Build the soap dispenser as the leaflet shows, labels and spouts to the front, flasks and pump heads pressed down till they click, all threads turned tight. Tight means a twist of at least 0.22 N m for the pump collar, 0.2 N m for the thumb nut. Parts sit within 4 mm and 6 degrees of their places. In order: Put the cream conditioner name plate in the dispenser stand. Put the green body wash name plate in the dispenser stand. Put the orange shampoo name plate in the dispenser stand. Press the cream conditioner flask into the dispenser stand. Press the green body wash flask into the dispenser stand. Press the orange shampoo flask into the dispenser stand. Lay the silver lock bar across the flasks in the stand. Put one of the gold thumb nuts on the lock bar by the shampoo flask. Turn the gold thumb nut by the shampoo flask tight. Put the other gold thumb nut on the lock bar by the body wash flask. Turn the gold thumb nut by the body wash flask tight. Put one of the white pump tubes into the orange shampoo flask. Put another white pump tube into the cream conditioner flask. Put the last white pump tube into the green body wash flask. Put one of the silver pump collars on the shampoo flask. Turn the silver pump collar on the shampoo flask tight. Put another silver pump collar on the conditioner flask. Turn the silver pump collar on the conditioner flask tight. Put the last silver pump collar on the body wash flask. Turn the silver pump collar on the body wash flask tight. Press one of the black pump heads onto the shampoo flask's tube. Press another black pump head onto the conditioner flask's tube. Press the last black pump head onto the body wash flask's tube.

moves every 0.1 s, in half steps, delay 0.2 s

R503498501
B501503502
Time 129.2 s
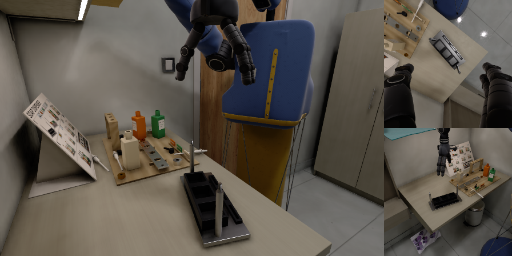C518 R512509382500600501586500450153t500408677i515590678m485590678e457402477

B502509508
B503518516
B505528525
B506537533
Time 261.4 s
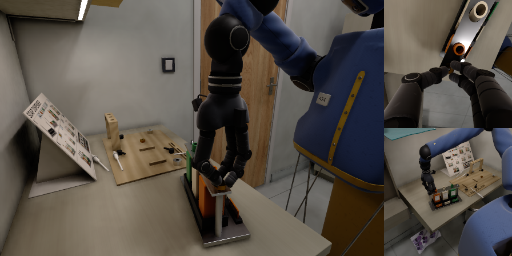C518 R514558347500600500590500543001t500490673i515514677m485513676e519435452

R502508504502600499500e472540503
R502508504502598499500t500509496i500490496m500491496e472542506
R503508505499598498500t500508496e472542506
R505508504499600498500i500491496m500492496e474540507
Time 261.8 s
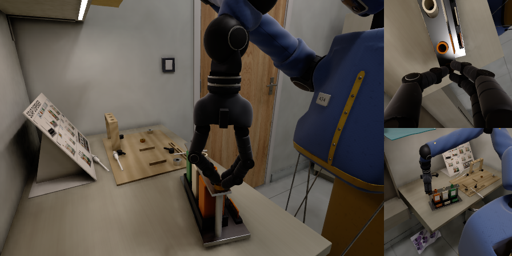C518 R514558347500600500596500472001t500490673i515514677m485514677e514442454

R505508504502600499500e477540503
R506508503502598499500e479540500
R505508502500582500500t500509496i500489496m500490496e491516500
R505508502500560500500t500511495i500487495m500488495e512480496
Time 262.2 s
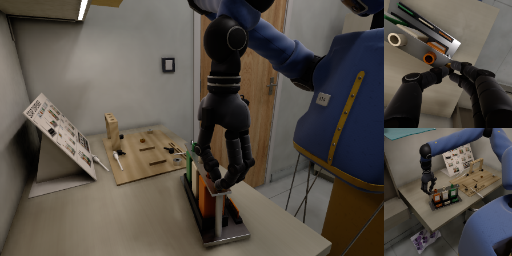C518 R514558348500600499552499415002t500491673i515515677m485514676e509449455

R505508502502548499500t500512494i500486494m500487494e517474493
R504508500502544499500e519474492
R504508500500542500500e512482496
R504508500500540500500m500487495e499500498
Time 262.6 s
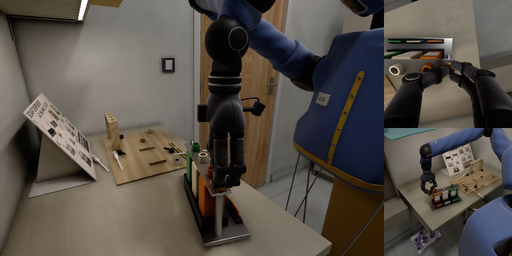C518 R515558348500600500509499400002t500491673i515515677m485514676e513443455

R504508500500540500500e490516498
R504508500500542500500e488520499
R504508500500542500500e488520499
R504508500500542500500e495512498
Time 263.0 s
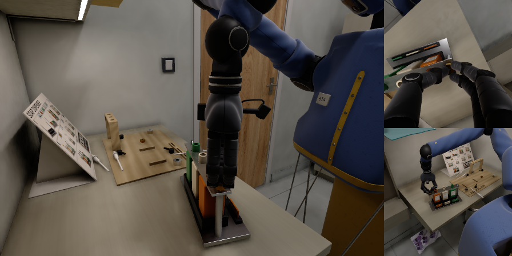C518 R515558348500600499479499402002t500491673i515515677m485514676e513443455

R504508500500532500500e501500497
R504508500500516500500
R502498499500494500500e496508500
hold
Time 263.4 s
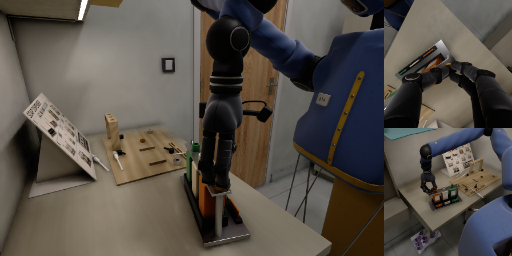C518 R515558348500600499455499410002t500491672i515515677m485515677e513443455

hold
hold
hold
Rt500511495i500487495m500488495
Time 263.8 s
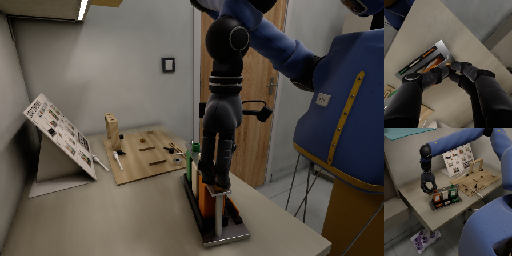C518 R515558348500600499459499409002t500491673i515515677m485514677e512444455

R503498501500498500500t500502498i500495497m500495497
Rt500489502i500505500m500506500
R503498501501498502500t500483504i500510501m500510501
R504498498501496502500t500481505i500511502m500512502
Rt500489503m500508502
R503500496500496500500t500497501i500503501m500503501
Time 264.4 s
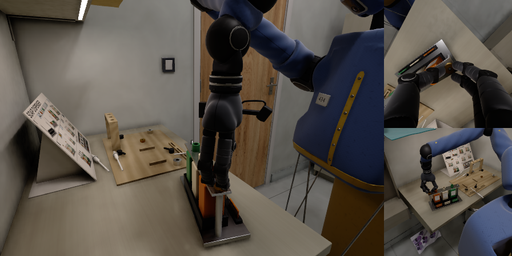C518 R515558348500600500460499408024t500476676i515523678m485522677e513443455

hold
R502500499500498500500i500499500
R502502499500498500500
R504506498500496500500
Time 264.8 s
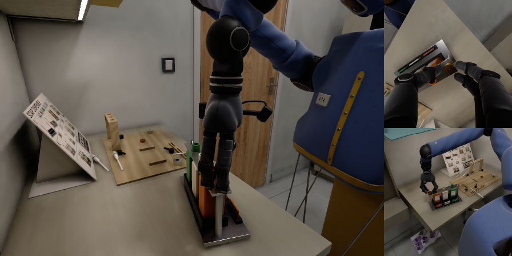C518 R515559348500600500462500408030t500473677i515526678m485525678e513443455

R504508498
R504508498
R502506499
R502504499
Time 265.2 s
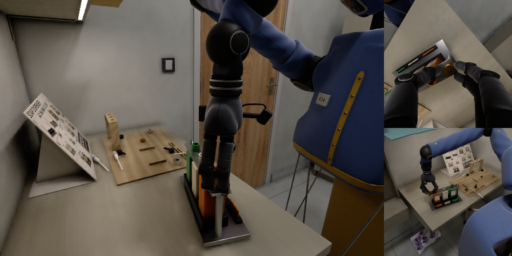C518 R515560348500600500464500407030t500473677i515525678m485525678e512444455

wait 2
R502500499t500509500i500494500m500491500
R502498499t500510500m500489500
R502498499501502502500t500506500i500494500m500494500
Rt500504500i500498500m500499500
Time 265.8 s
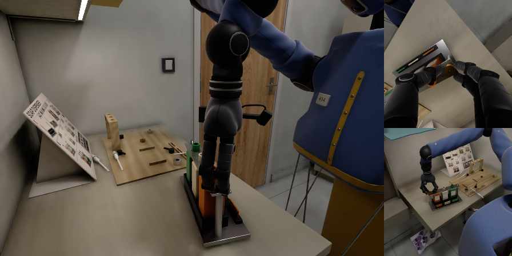C518 R515560348500600500464500407019t500480677i515522678m485520679e512445454

R504498498500504500500t500509496i500492497m500492497
Rt500518492i500485494m500485494
R504500498500504500500t500523488i500481492m500480491
R504498498500508500500t500523489
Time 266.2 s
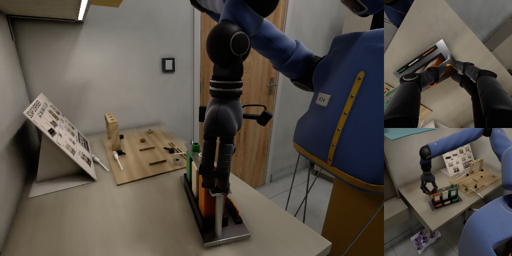C518 R515560348500600500461500408014t500482676i515519678m485518678e512445454

R504496498500512500500t500524488i500481492m500480491
R504496498500516500500t500525487i500480492m500479491
R504496498500518500500
R504496498500520500500i500481492
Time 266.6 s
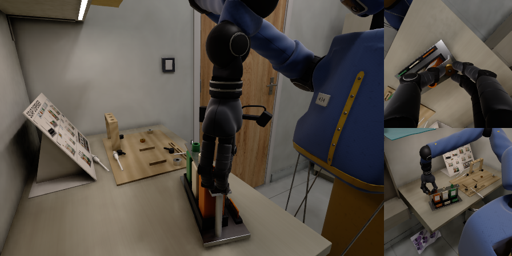C518 R515560348500600500454500411012t500483676i515518677m485518678e511446454

R502498499500496500500
hold
hold
hold
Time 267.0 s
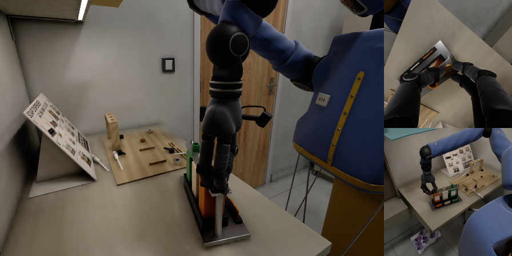C518 R515560348500600500454500411012t500483676i515518677m485517678e511446455

hold
R504496498t500516493i500487496m500486495e507490496
R504494498t500504499i500497499m500497499e513480495
R504490498t500499500i500501500m500501500e515478494
R502486499t500498500i500502500m500502500e514478497
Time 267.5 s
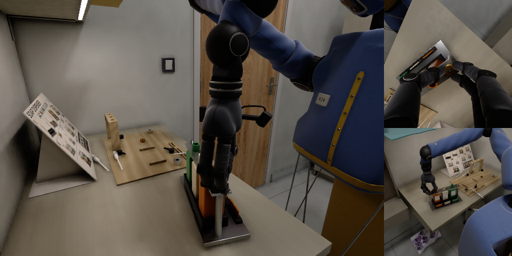C518 R515560348500600500454500411014t500483676i515519678m485518678e513444454

R502474499t500497499i500503499m500503499e513478500
R503466501t500495499i500505499m500505499
R498466508500498500500t500490500i500508500m500509500
R490468519500496500500
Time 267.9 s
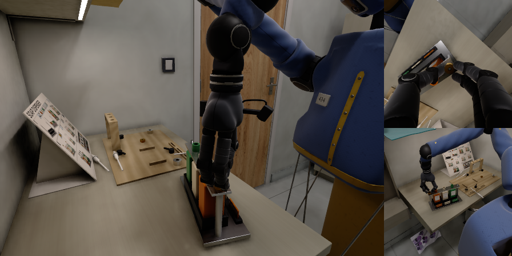C518 R515556348500600500453500412021t500479676i515522677m485521678e516439455

R477472546500490500500t500494501
R464480573502484499500e496484568
R451490594502482499500e493486585
R445498604500480500500e493492592
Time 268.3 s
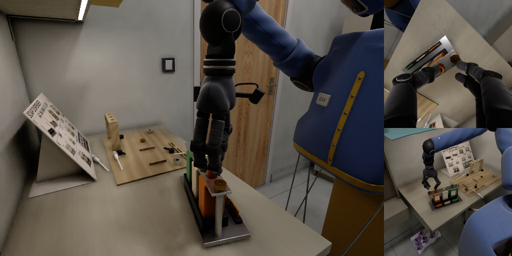C518 R510550358500600500460500408036t500471676i515528678m485529678e516435465

R442506608500478500500e490500596
R443510605502478499500e494504590
R443512605503478501500e496504586
R443514605503478501500e500506584
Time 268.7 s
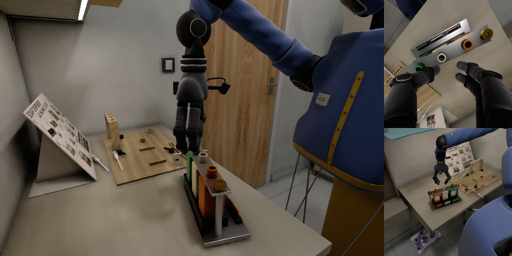C518 R497552381501600500475500403036t500470677i515528678m485529678e515434486

R443516605503478501500e501508583
R443516605501480502500e499518582
R442516604501480502500e495526584
R442520604502478499500e497526579
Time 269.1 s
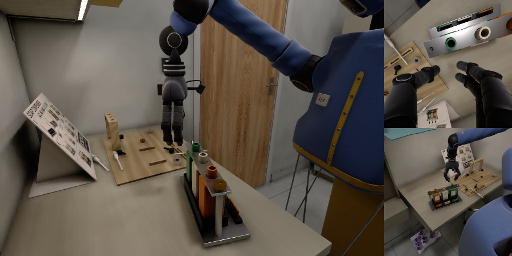C518 R484555405500600500491500400036t500470677i515528678m485529678e515436506

R442522604502478499500e505520572
R442522604501480502500e509518568
R444522603502480504500e510518565
R444522603501480502500e508518562
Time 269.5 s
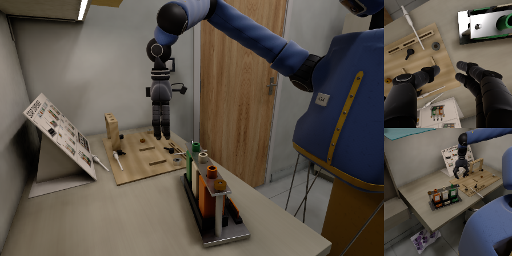C518 R471561428501600500508500400036t500470677i515528678m485529678e516440523

R444524603501480502500e508520557
R444526603501480502500e506528558
R446528602501478502500e503538557
R445530604501478502500e501544556
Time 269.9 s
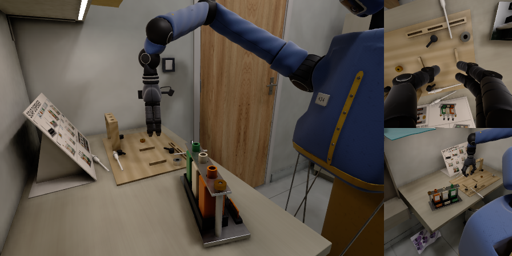C518 R459567451501600500523499403036t500470677i515529678m485529678e519444537

R446530602502480504500e498558560
R446532603502482504500
R446538603501480502500
R452538596501480502500e497544538
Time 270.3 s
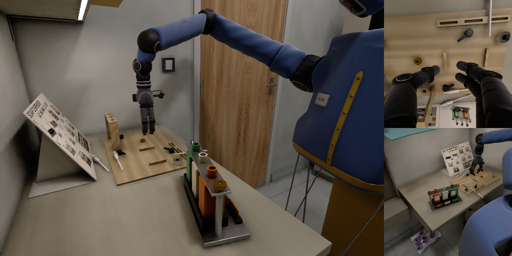C518 R446574474500600499538499408036t500470677i515529678m485529678e520455550

R463536574501484502500e493552533
R475530552502490504500e494542523
R488522524e493528508
R497512506501498502500
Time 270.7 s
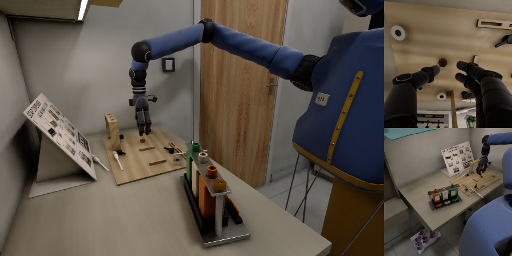C518 R438583491500600499549499413036t500470677i515529678m485529678e520463558

R502506499
hold
hold
hold
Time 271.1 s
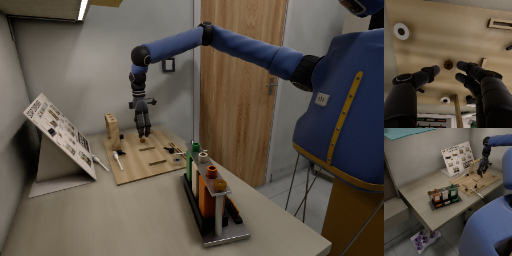C518 R437585493500600499550500413036t500470677i515529678m485529678e520465558

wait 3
R501494497
hold
R504496498
hold
R502498499t500504500i500497500m500496500
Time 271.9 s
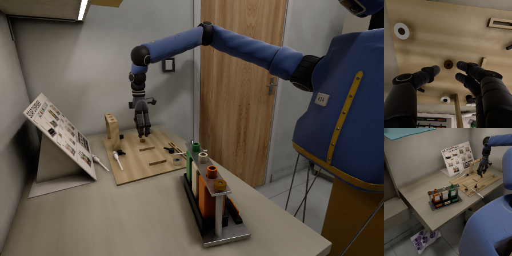C518 R437585492500600500550500413036t500470677i515529678m485529678e520465558

R500508500t500505500i500496500m500495500
R500520500t500505500i500496500m500495500
R502526499t500505500i500496500m500495500
R502528499t500505500i500496500m500495500
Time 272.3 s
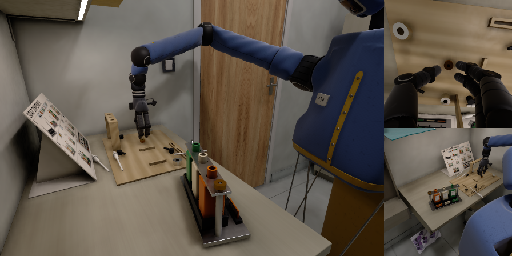C518 R437587493500600500550500413028t500475677i515525678m485525678e519466558

R502522499t500505500i500496500m500495500
R502514499t500505500i500496500m500495500
R504504498t500501500i500496500m500495500
Rt500499500i500501500m500495500
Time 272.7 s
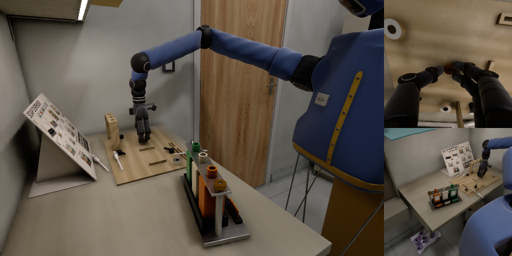C518 R436593493500600500550500413018t500480677i515521678m485519678e518469558

Rt500503499i500499500m500499500
R502498499t500510496i500496498m500496498
Rt500513496i500493498m500495498
Rt500509497i500494498
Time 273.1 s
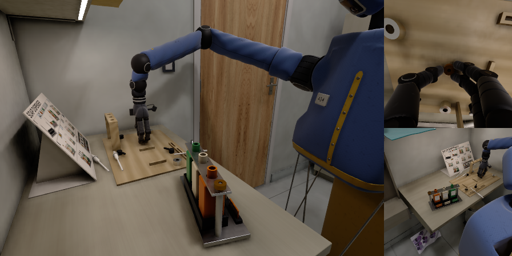C518 R437593493500600500550500413016t500480677i515521678m485517678e518469558

Rt500509497i500493498m500493497
Rt500508497
hold
hold
